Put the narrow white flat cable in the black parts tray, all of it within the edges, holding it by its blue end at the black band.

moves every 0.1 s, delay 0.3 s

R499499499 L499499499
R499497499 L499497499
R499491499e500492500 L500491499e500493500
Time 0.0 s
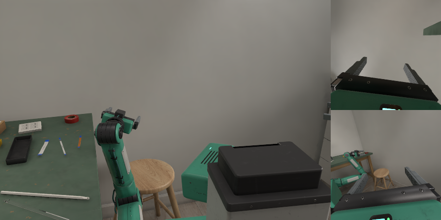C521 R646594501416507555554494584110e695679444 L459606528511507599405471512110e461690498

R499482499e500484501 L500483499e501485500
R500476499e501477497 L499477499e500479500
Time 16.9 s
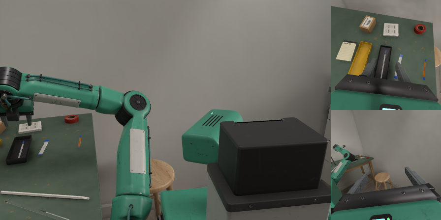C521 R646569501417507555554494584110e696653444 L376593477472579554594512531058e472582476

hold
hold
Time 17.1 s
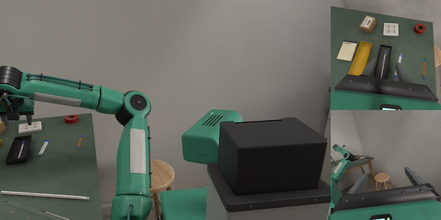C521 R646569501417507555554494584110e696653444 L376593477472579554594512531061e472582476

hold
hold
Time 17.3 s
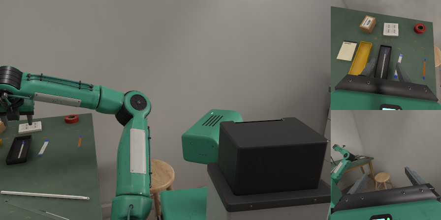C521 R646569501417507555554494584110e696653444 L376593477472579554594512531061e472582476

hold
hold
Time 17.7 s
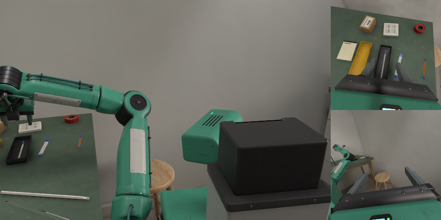C521 R646569501417507555554494584110e696653444 L376593477472579554594512531061e472582476

hold
hold
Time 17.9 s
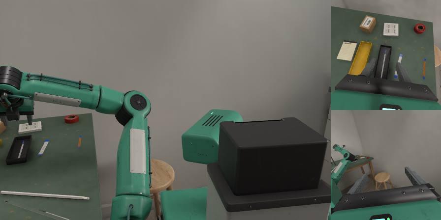C521 R646569501417507555554494584110e696653444 L376593477472579554594512531061e472582476

done
